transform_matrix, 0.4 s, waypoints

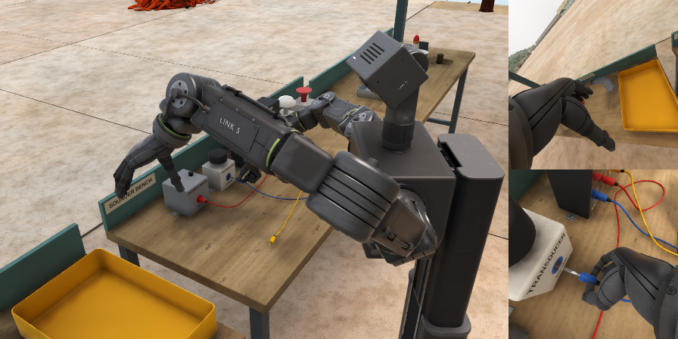R 457 -598 39, 56 18 -81, -48 -72 -50, 4, tips 16 26 90, 17 48 92, 5 37 53, -9 35 47, -18 35 43. L 528 210 536, 0 0 -100, -100 0 0, 81, tips 13 10 103, 18 -89 104, 3 -90 105, -11 -90 102, -24 -88 86. Base. Camera 292 892 973, 7 -86 -50, -100 -6 -3
right matrix: 0.674 -0.478 0.563 0.457 -0.665 -0.725 0.181 -0.598 0.321 -0.496 -0.807 0.039; gripper: 0.004; thumb: 0.016 0.026 0.090; index: 0.017 0.048 0.092; middle: 0.005 0.037 0.053; ring: -0.009 0.035 0.047; little: -0.018 0.035 0.043
left matrix: 0.001 -1.000 -0.001 0.528 -1.000 -0.001 0.001 0.210 -0.001 0.001 -1.000 0.536; gripper: 0.081; thumb: 0.013 0.010 0.103; index: 0.018 -0.089 0.104; middle: 0.003 -0.090 0.105; ring: -0.011 -0.090 0.102; little: -0.024 -0.088 0.086
base: 0.000 0.000 0.000

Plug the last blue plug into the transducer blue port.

right matrix: 0.695 -0.498 0.519 0.463 -0.670 -0.710 0.217 -0.604 0.260 -0.499 -0.827 0.037; gripper: 0.000; thumb: 0.017 0.035 0.086; index: 0.017 0.040 0.087; ring: -0.009 0.036 0.047
left matrix: 0.001 -1.000 -0.001 0.528 -1.000 -0.001 0.000 0.211 0.000 0.001 -1.000 0.535
base: 0.000 0.000 0.001
